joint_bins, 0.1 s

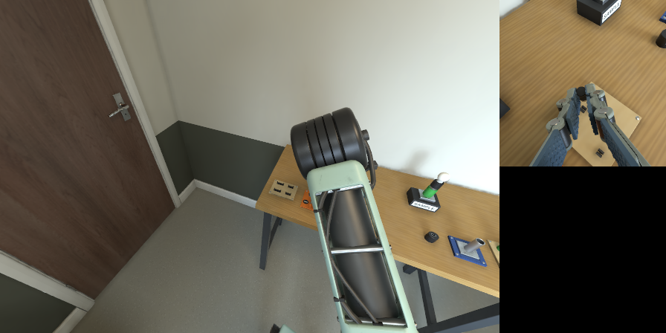R joints -47 53 -36 97 -35 22 86, 662 55 94, 52 -46 -72, -51 -84 16, 11. Torso joints 336. Base. Camera -9 179 699, 63 39 -67, 53 -85 0

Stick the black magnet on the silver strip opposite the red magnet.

130 127 135 124 126 137 115 1 128 128 128 128
